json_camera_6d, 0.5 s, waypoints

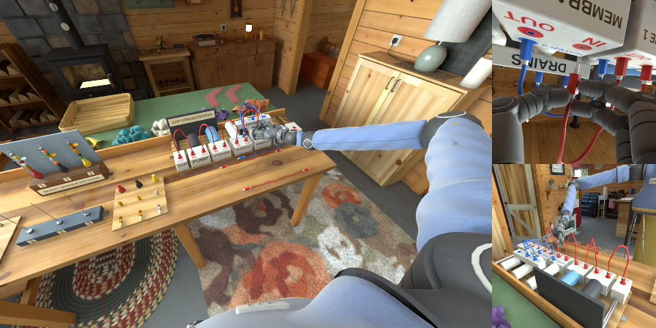R 59 -211 1081, -65 -31 69, -71 57 -42, 3, tips 0 -16 159, 15 14 161, -15 5 160. Base. Head -16 46. Camera 763, 0 -70 -71
{"arm": {"position": [0.059, -0.211, 1.081], "rotation": [0.262, 0.766, 0.587, -0.710, 0.565, -0.421], "gripper": 0.003, "thumb": [0.000, -0.016, 0.159], "index": [0.015, 0.014, 0.161], "middle": [-0.015, 0.005, 0.160]}, "base": [0.000, 0.000, 0.000], "head": [-0.279, 0.801]}

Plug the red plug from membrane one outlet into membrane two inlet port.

{"arm": {"position": [0.060, -0.194, 1.090], "rotation": [0.287, 0.745, 0.602, -0.698, 0.593, -0.402], "gripper": 0.000, "thumb": [0.000, -0.002, 0.151], "index": [0.015, 0.002, 0.154], "middle": [-0.015, -0.006, 0.154]}, "base": [0.000, 0.000, 0.000], "head": [-0.279, 0.801]}
